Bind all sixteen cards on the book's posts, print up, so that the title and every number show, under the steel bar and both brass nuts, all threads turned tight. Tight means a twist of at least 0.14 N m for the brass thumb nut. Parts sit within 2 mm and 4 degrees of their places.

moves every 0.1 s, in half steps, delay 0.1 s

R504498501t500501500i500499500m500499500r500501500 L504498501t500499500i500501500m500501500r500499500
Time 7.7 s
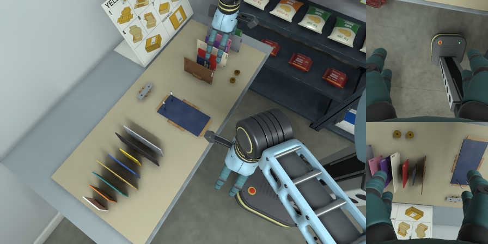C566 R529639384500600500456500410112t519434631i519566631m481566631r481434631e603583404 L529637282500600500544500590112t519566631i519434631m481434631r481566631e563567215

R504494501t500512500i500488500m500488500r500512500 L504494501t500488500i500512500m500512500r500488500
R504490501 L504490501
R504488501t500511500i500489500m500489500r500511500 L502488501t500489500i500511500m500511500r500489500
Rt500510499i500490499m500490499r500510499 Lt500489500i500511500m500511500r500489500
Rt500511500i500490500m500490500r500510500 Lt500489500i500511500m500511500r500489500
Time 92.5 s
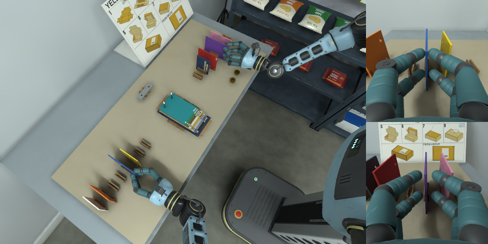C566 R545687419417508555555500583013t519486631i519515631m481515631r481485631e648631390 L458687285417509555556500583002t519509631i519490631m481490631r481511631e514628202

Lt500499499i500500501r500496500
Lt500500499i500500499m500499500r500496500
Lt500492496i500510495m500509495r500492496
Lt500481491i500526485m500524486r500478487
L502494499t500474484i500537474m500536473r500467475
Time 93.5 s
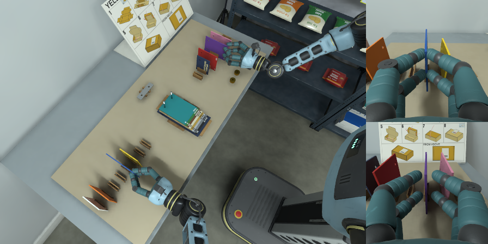C566 R545687419417508555555500583013t519486631i519515631m481515631r481485631e648631390 L458681285417509555555500583000t519505630i519492631m481493630r481506630e514625200

L509376511510500495500
L521384525519500487500
L540420548535498475500e496478501
L555462567550498465500e483500535
L566494583559496457500
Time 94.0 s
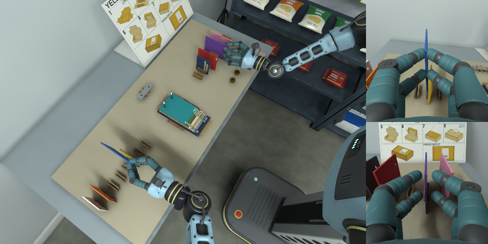C566 R545687419417508555555500583013t519486631i519515631m481515631r481485631e648631390 L461661290417510556554486583000t519505630i519492631m481493630r481506630e516618192

L571512589565496453500
L575516590567496452500
L575518590567496452500
L575518590567496452500
L575518590565496451500
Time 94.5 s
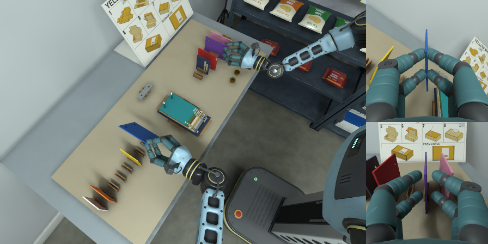C566 R545687419417509555555500583013t519486631i519515631m481515631r481485631e648631390 L475663308419511558540437567000t519505630i519492631m481493630r481506630e512624205

L575520590566496449500e499554584
L575520590566496449500
L575518590568496450500
L574520587565496451500
L572530585559498457500
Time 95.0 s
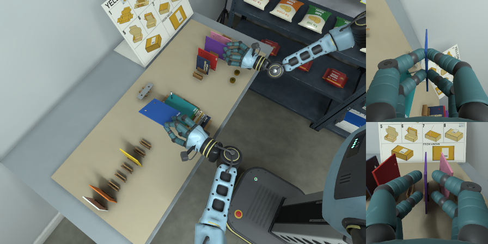C566 R545687419417509555555500583013t519486631i519515631m481515631r481485631e648631390 L489667326421511560511406531000t519505630i519492631m481493630r481506630e512635221

L566544579546498466500
L555554567532500478500
L541556550516500488500
L525542529
L513524512
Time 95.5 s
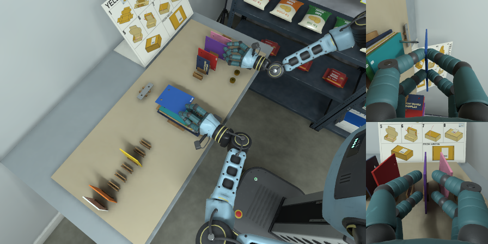C566 R545687419417509555555501583013t519486631i519515631m481515631r481485631e648631390 L500676340422510562492400506000t519505630i519492631m481493630r481506630e518647236

hold
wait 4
Lt500475484
L499498496
hold
L499498496
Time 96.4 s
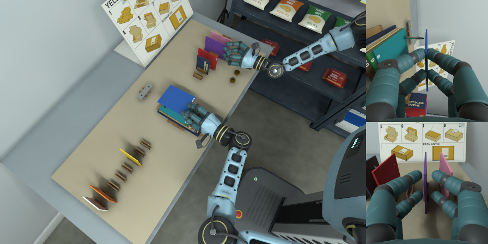C566 R545687419417508555555500583013t519486631i519515631m481515631r481485631e648631390 L501678341422510562492401506000t519505630i519492631m481493630r481506630e520649238

hold
hold
L501504498501500498500
L501510498499500496500
L501516498497500495500
L501520496495500494500
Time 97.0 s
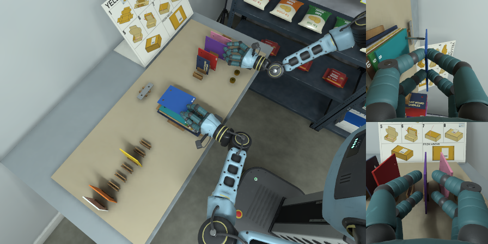C566 R545687419417508555555501583013t519486631i519515631m481515631r481485631e648631390 L500679341423511562490401506000t519505630i519492631m481493630r481506630e520649238

L501524496494500492500
L501528498493500488500e500498506
L501532498490500484500
L498532499490500484500
L499524498
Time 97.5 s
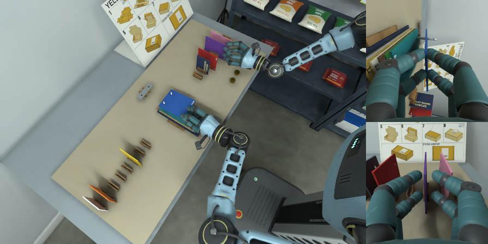C566 R545687419417508555555500583013t519486631i519515631m481515631r481485631e648631390 L500685341424519562484402511000t519505630i519492631m481493630r481506630e520649238

hold
hold
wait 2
R499496496t500505500i500495500m500495500r500504500 Lt500481489i500531479m500529480r500472481
Lt500493497i500512495m500511495r500490495
Ri500495500m500495500 Lt500501500i500499500m500499500r500501500
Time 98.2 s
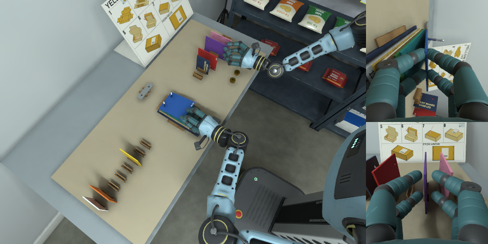C566 R545687419417509555555500583012t519486631i519514631m481514631r481486631e648631390 L500687341424524561480403513000t519505630i519492631m481493630r481506630e520649238

Rt500505500i500494500m500495500r500504500 L501498498500498500500t500503500i500497500m500497500r500503500
Rt500505500i500494500m500495500r500504500 L498498499496492499500t500505500i500495500m500495500r500505500
R501496498m500495500r500504500 L498498501494484498500t500508500i500494499m500493500r500507500
R501492498t500501500i500498499m500499500r500500501 L502498499494480500500t500507500i500495500
R501484498t500511495i500483491m500484492r500515493 L512498493496476501500t500504500i500498500r500503501
